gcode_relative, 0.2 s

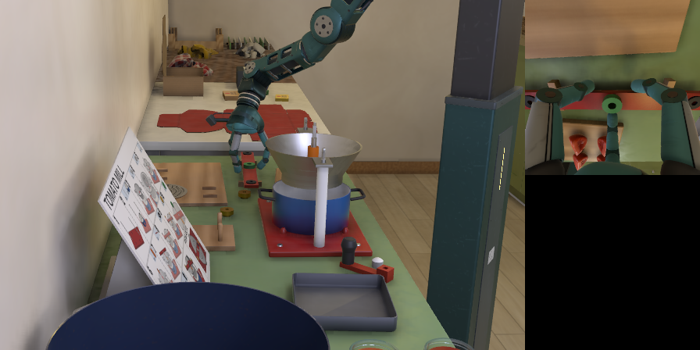R 484 51 792, 0 0 -100, 9 -100 0, 64, tips 0 -40 152, 35 20 152, -35 20 153. Base. Camera -557 1666 1356, 50 -82 -30, -85 -53 2

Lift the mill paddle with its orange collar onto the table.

G91 G1 X-4.6 Y7.4 Z27.7 A0.0 B0.0 C-0.4 S63.7
